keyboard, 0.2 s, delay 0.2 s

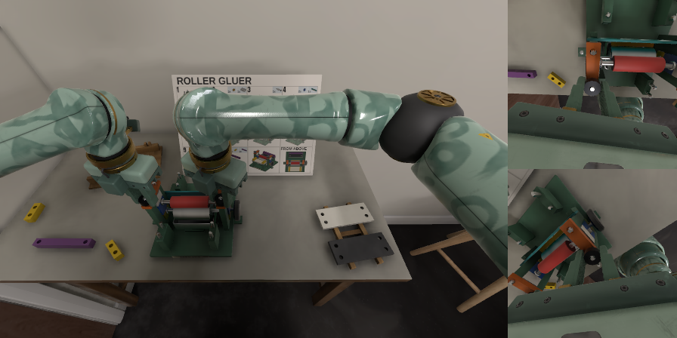R -72 387 255, 0 100 0, 90 0 -44, 25. L -236 387 254, 0 100 0, 98 0 -19, 25. Base. Head 0 49. Camera 534, 0 75 66, 100 0 0

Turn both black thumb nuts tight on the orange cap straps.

R> r1 e10 x25 L> d1 e9 x25
